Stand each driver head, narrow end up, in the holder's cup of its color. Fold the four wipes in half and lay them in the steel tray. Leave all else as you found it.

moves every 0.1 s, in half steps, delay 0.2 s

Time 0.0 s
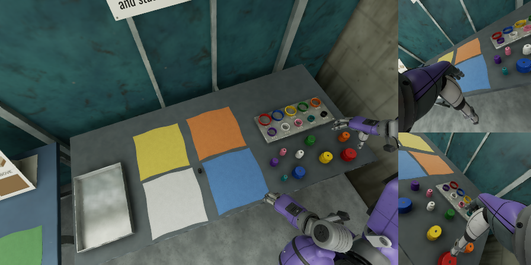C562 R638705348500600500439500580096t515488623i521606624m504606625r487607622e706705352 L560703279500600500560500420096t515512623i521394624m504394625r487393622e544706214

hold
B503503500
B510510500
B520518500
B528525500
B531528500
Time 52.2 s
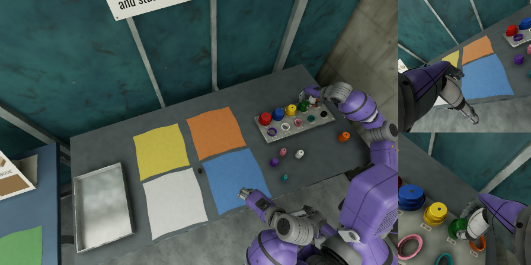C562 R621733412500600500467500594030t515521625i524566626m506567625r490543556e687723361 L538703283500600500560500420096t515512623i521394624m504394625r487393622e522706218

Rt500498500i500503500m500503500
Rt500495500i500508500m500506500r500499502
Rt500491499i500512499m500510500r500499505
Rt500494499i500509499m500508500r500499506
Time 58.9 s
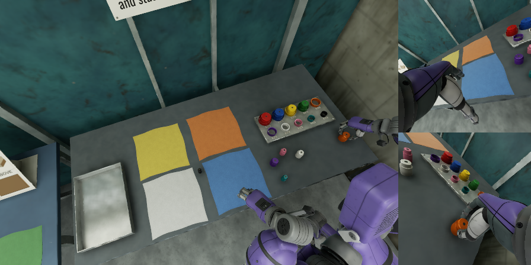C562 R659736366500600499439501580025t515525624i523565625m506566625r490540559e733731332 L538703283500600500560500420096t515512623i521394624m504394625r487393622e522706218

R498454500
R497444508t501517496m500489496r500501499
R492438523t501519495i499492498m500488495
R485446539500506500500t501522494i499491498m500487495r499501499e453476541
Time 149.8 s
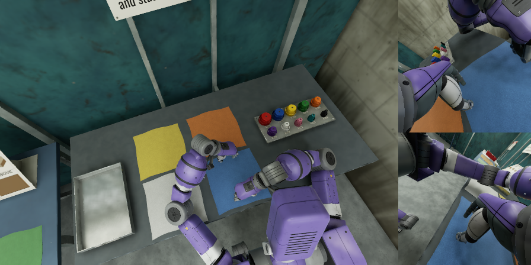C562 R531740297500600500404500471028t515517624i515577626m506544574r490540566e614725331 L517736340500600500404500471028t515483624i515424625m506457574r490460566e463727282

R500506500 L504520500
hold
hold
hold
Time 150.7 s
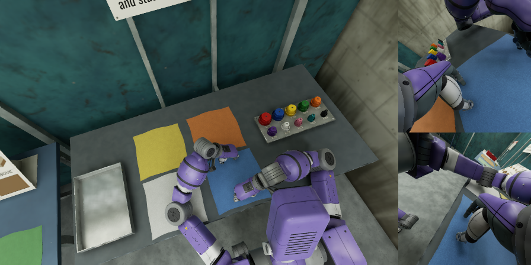C562 R531742297500600500404500471028t515517624i515577626m506544574r490540566e615727331 L518743340500600500405500470028t515483624i515424625m506457574r490460566e462731281

R502508500 L500508500
Li500499500
R500508500t500499500
L498508500
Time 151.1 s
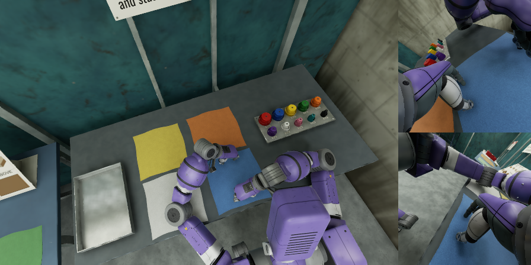C562 R531743297499600500404499471028t515518624i515578626m506544574r490540566e615727331 L518743340500600501405500470028t515484624i515424625m506457574r490460566e462732281

Li500498500
R500506500i500499500
Rt501498501 L498510500
Li500497501
Ri500498500
Rt501497500 Lt500499500
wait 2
Rt502496500i500498499 Li500496500e496496494
Le491478489
Li500495500e487462481
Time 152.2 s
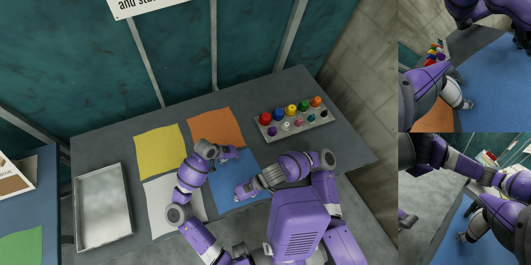C562 R531743297500600501404500471028t514517624i515577625m506544574r490540566e615727331 L518743340501600501405501470028t515483624i515424625m506457574r490460566e462731281

Le489452481
Rt502497501 Lt501501501e491454481
Ri500500501 Le495452482
Ri500501501 Lt501502501i500497501e497454484
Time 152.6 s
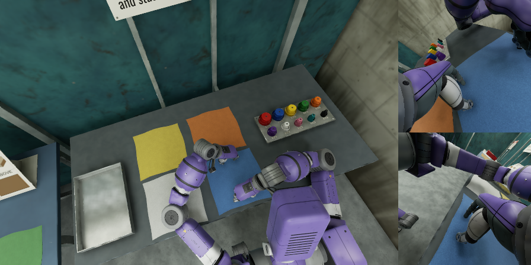C562 R531743296500600501404500471028t515517624i515576625m506544574r490540566e615727331 L518743340500600500405500470027t515482624i515423625m506457574r490460566e460722277

Re502502500 Le499454482
Le501458482
Ri500501500 Lt501502500
hold
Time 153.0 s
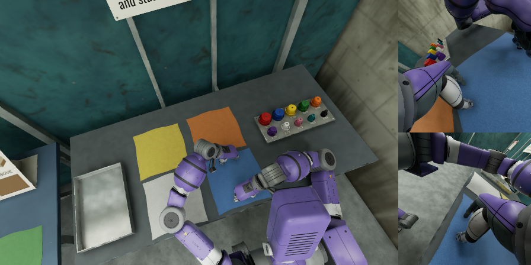C562 R531743297500600501404500471027t515517624i515576625m506544574r490540566e615727331 L518743340500600500405500470027t515482625i515423626m506457574r490460566e460712273

hold
Ri500502500e506492498
Rt503496501e520468493 Lt501503500
Re529450488
Re533446486
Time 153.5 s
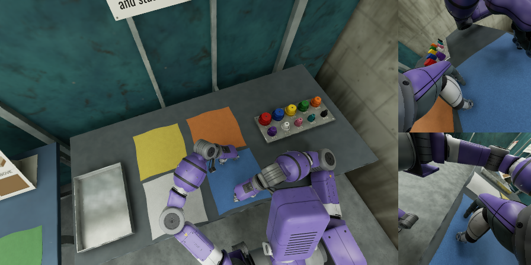C562 R531743297500600501404500471027t515517624i515576625m506544574r490540566e617724330 L518743340500600500405500470027t515482625i515423626m506457574r490460566e460711273

Rt503496500e527448484 Le500504502
Re517464487
Ri499501500 Lt501503500
hold
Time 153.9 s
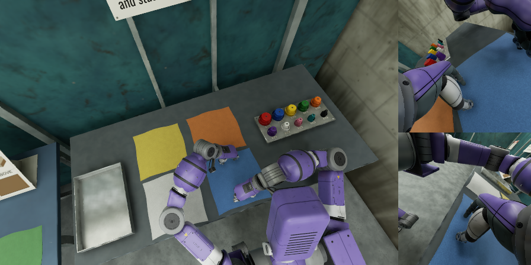C562 R531743297500600501404500471028t515517625i515577625m506544574r490540566e621714328 L518743340501600500405501470028t515483624i515423626m506457574r490460566e460711273

Rt502496500
Lt501503500i500496500
Rt502498500i499500500 Lt500502500i499499500
Rt500504500i500496500 Lt500496500i500505500
Ri500495500 L500508500
R500508502t500505500 Li500505500
Ri500495500 Lt500495500i500506500
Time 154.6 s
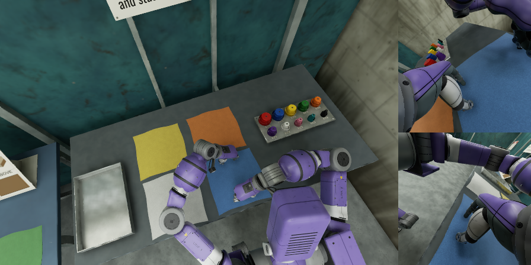C562 R531743296500600501404500470028t515517624i515576625m506544574r490540566e622713327 L518743340501600500405501470027t515482624i515424626m506457574r490460566e460711273

Rt500505500i500495500 Li500507500
Ri500494500 Lt500496500
R500506500t500501500 L498508502t500496500i500503499
Ri500493500 Lt500496500i501502499
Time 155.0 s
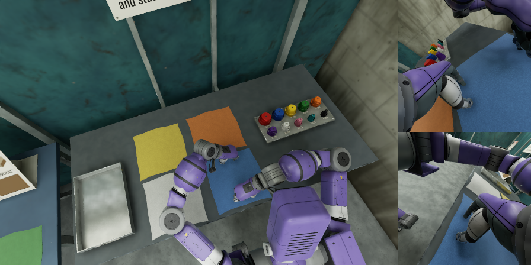C562 R531743296500600501404500471027t515517625i515575626m506544574r490540566e622713327 L519743340501600500405501470023t515478624i514425626m506457574r490460566e460711273

R500508502i500492500 Lt500496500
Lt500496500
R502508502t501509499i501489498m500500499 Lt500496500i500501500
Rt502521496i503478494m500500497r500501498 Lt500495500
Rt503530492i505468489r500500497
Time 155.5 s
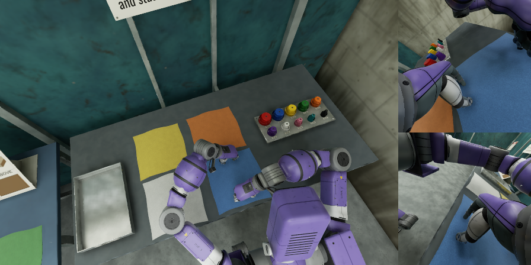C562 R531743296499600500404499470026t515517625i514573627m506544574r490540566e622714327 L518743340500600500405500470020t515476625i515425625m506457574r490460566e460711273

Rt503530492i505474490m500500497 L500506500500502500500t500498500i500502500
Rt502520493i503485494m500500497r500500497 Lt501486496i502513497m500500499r500500498
Rr500500497 Lt502476492i503524494m500500497r500500497
R500506500t499515494m501500497 L500508502t503470489i504528491
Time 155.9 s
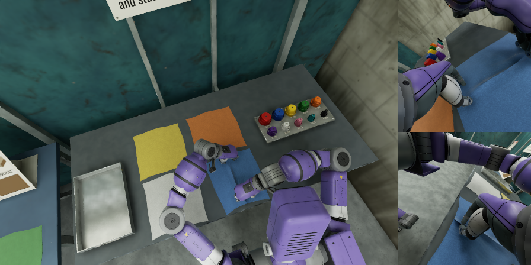C562 R531743297500600501404500471000t518536621i520551621m506544571r490540563e622714327 L518743340500600500404500470019t515475625i515426625m506457574r490460566e460711273

Rt499517493i496488494m501500497r500500497 Lt502478492m500500497r500500497
Rt499518493i496487494m500500497 Lm500500497r500500497
Rt500519493i498485493m500500497r500501497 L500504500t501485494i502513495m500500497
Rt503519493i502483493m500500497 L500506500t501484494i502515495m500500497r500500497
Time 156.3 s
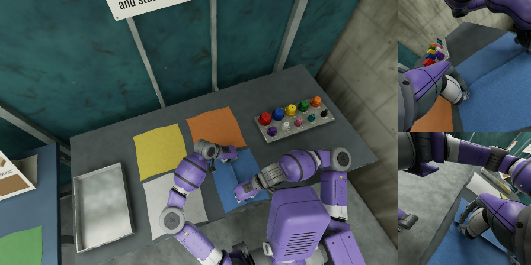C562 R531743296500600500404500471000t516537621i519550621m507544567r490540559e622713327 L518744340500600500404500471000t517458620i518443622m506457571r490460563e460711273

Rt501521492i500483492 Li502516494m500500497
Rt503522492i502482492m500501498r500501499 L500508500t500483493i501517493m500500497r500499497
R500506502t504523491i503482491 Lt500482492i501518492m500500497r500499497
Rt504524491r500501499 L500508502m500500497
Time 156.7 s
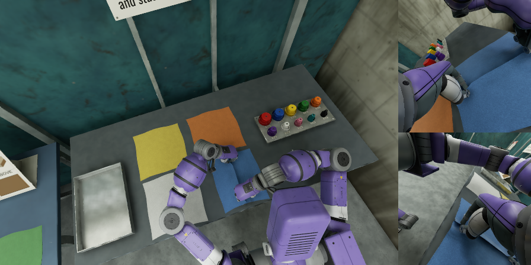C562 R531743296499600500404500471000t514536622i518549622m507544564r490541557e622713327 L518744340500600500404500471000t518457621i519443623m506457567r490460559e460711273

Rt505525490i504481490r499501499 Li502519492m500499498r500499498
hold
Lm500499499r500498499
Rt505526490i504480490 Li496518492m500499499
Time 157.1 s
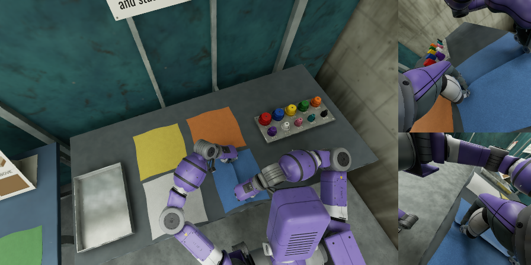C562 R531743296499600500404500471000t513536623i517549623m507545563r490542556e622713327 L518744340500600500404500471000t520457621i522443623m506456563r490458556e460711273

L500506498i495517492
Rt505526489
Rt505527489i504479489 L498508504t503480491i503519491
hold
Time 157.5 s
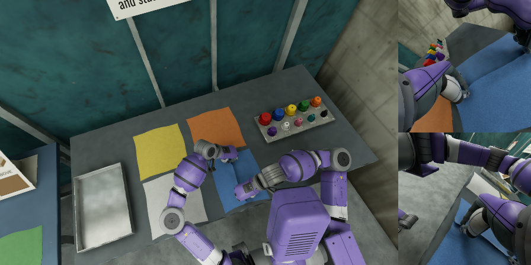C562 R531743296499600500404500471000t513535624i517548623m507545563r489543556e622713327 L518744339500600500404500471000t515457621i516443623m506455562r490456555e460711273

R500506502t505528489
Rt505529488i504479488
hold
R502508500i504478488 L498506500
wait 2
R500506500t505530487i504478488 L500508502
hold
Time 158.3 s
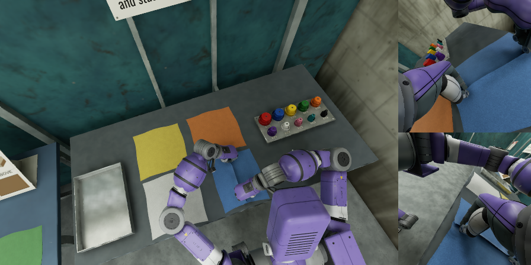C562 R531743296499600500404500471000t513534624i518547624m507545563r489543556e622713327 L518744340500600500404500471000t515457621i517443623m506455562r490456555e460711273

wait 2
R502504502i504478488 L498504500
R500502502 L498500500e500506504
R500496502t505531487 L500494502e500512506
R500490500i504478487 L500488502e503510508
R502484500 L500482500e505502508
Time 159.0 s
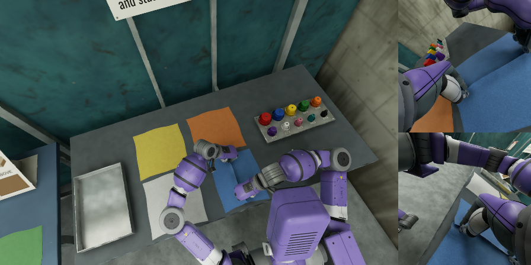C562 R531742296500600500404500471000t513535624i518546624m507545563r489543556e622713327 L518743340500600500404500471000t515457621i517443623m506455562r490456555e460712273

R500482500 L500478500e504498504
R500478500t509521491i503484491 L500476500e507498508
R500478500t508514494i502489494 L500476500e507500508
R500478500 L500476500e507502510
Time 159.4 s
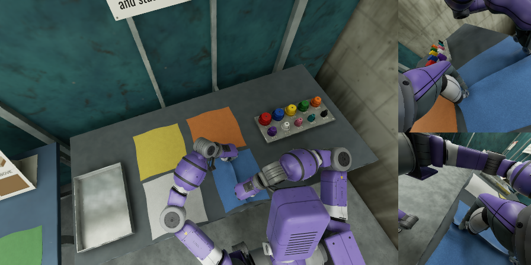C562 R531738297500600500404500471000t510550619i519536619m507545563r489543556e621711327 L518739340500600500404500471000t515457622i517443623m506455562r490456555e461713275

R500486500t508517493i503486491 L500484500e504500506
Le502498502
Rt508513495i502492495
Rt507507498i500498499
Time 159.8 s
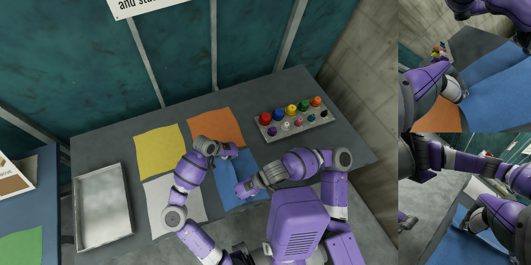C562 R531736296500600500404500471000t509550620i519536619m507545563r489543556e621710326 L518736340500600500404500471000t515457622i517443623m506455562r490456555e461713275

Rt506501502i500504501m500501498r500501498
Rt505496504i499508503
Rt505495504i499509503m500500501r500500501
Ri500507502m500499504r501499504
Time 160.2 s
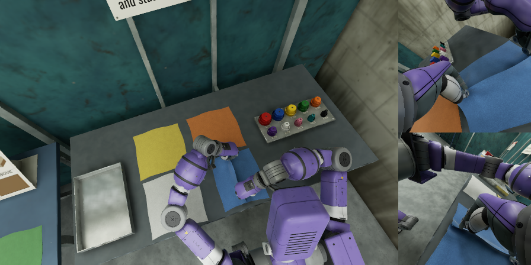C562 R531736297500600500404500471000t509549622i519539621m507546562r489544554e621710327 L518736340500600500404500471000t515457622i517443623m506455562r490456555e461713275

Rt505496502i500506502m500498505r501498505
Ri501506502
Rm500499503r500499502
Ri501506503
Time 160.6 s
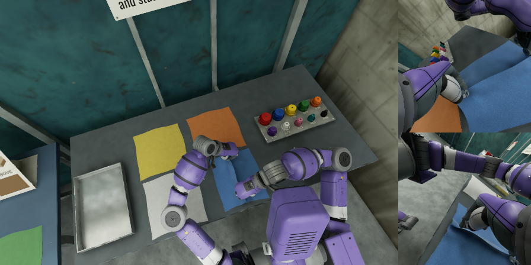C562 R531736297500600500404500471000t508549622i520541620m506544565r490542559e621710327 L518736340500600500404500471000t515457622i517443623m506455562r490456555e461713275

Rt504496501m500500502r500500501
Rm500500502
Rt502495501i502502501
Rt501491503i501509504m500499504
Rt501477506i501526507m499497516r500500501
Rt499467505i504545507m498517544r500499503
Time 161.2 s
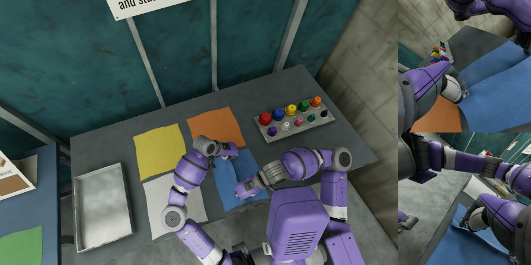C562 R531736297500600500404500471000t509548622i521542621m506544567r490542560e621710327 L518736340500600500404500471000t515457622i517443623m506455562r490456555e461713275

Rt501452499i504545502m499549553r500499504
Rt504461497i504538497m501562540r500499505
Rt504472495i502522495
Rt503486497i500513496m501522501
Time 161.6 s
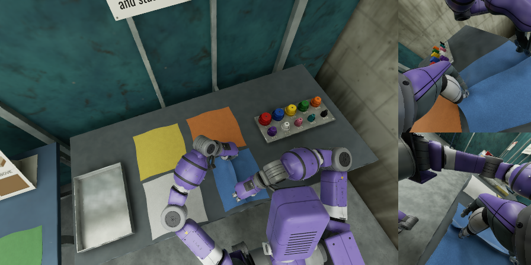C562 R531736297500600500404500471055t509508627i525589628m505570619r490541563e621710327 L518736340500600500404500471000t515457622i517443623m506455562r490456555e461713275

Rt502495498i499505498m500508499
hold
Rt501499500i499500501
Ri499499501
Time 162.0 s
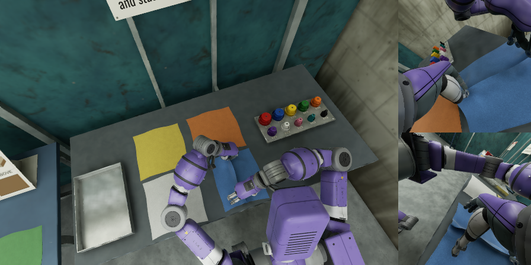C562 R531736297500600500404500471096t514489623i525606624m506605625r490540566e621710327 L518736340500600500404500471000t515457622i517443623m506455562r490456555e461713275

Ri499500500
Rt501500500
hold
hold
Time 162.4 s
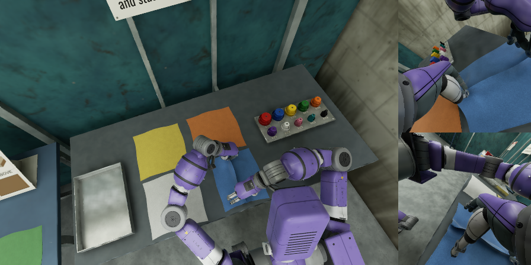C562 R531736297500600500404500471096t514487623i524604625m506606625r490540566e621710327 L518736340500600500404500471000t515457622i517443623m506455562r490456555e461713275

Ri500503499
hold
hold
hold
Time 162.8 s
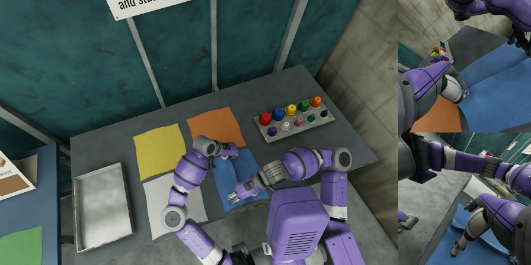C562 R531736297500600500404500471096t515487623i524604625m506606625r490540566e621710327 L518736340500600500404500471000t515457622i517443623m506455562r490456555e461713275

hold
Rt500506502i500496501m500496500
Rt500512502i500490501m500490500
Rt500514501i500488500m500487500
Rt500511500m500487500
Rt500508499i500492499m500488500
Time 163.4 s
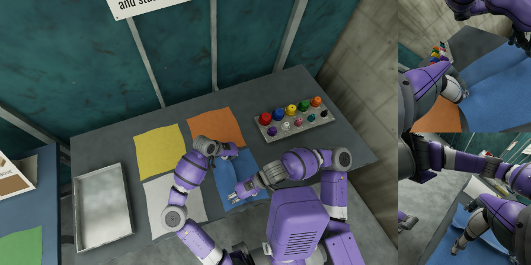C562 R531736297500600500404500471087t515496625i523597627m506600625r490540566e621710327 L518736340500600500404500471000t515457622i517443623m506455562r490456555e461713275

Rt500511500i500489500m500488500
Rt500513500i500487500m500488500
Rt500512500i500488500m500488500
Rt500510500i500489500m500489500
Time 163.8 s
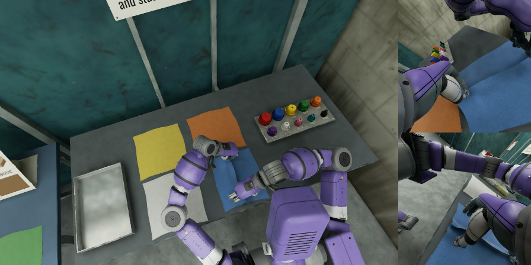C562 R531736297500600500404500471061t515508624i523585625m506584625r490540566e621710327 L518736340500600500404500471000t515457622i517443623m506455562r490456555e461713275

Rt500508500i500495500m500495500
Rt500502500i500495500m500496500
Rt500503500i500498500
Rt500503500i500497500m500497500
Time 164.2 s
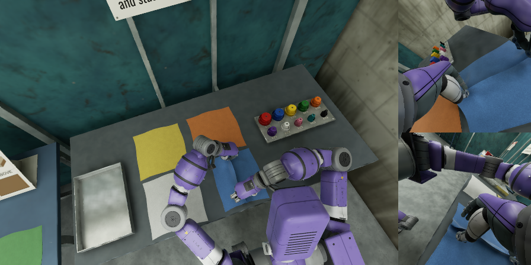C562 R531736297500600500404500471037t515520625i523573625m506573625r490540566e621710327 L518736340500600500404500471000t515457622i517443623m506455562r490456555e461713275

Rt500512498i500494499m500494499r500500497
Rt500503499i500498500m500499500r499500500
Rt500498500i500501500m500502500r500500501
Rr500500502
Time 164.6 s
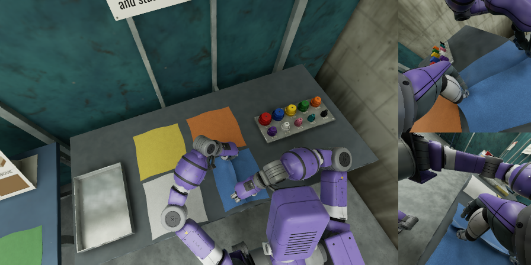C562 R531736297500600500404500471026t515527624i523568625m506568625r490540565e621710327 L518736340500600500404500471000t515457622i517443623m506455562r490456555e461713275

hold
Ri500501500
hold
R500502502e494516506
R500504502e491522509
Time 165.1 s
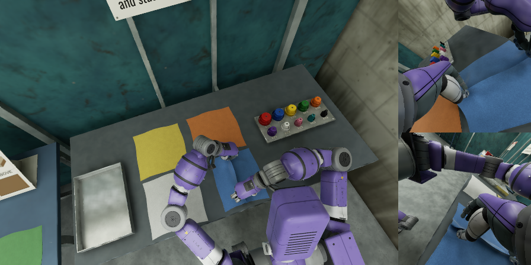C562 R531736297500600500404500471033t515523624i524571625m506572625r490540566e621710327 L518736340500600500404500471000t515457622i517443623m506455562r490456555e461713275

R500506504e494518506
R500504504e498512504
R500506504e502506502
R500506504
